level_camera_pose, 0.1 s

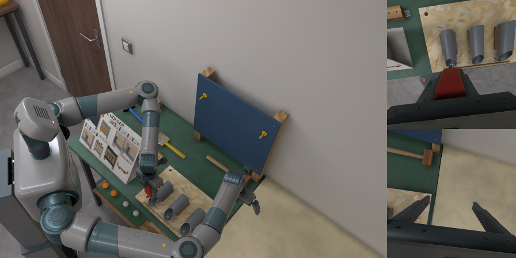R 304 1344 671, 33 94 10, 74 -19 -64, 128. L -125 1441 765, 0 100 -1, 76 0 -65, 42. Base. Camera 2423, 4 78 63, 100 -6 0
R576836418533594510574481436128 L469860441500600499576500435042 B500500500

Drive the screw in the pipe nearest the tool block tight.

L469861442500600500576500435032
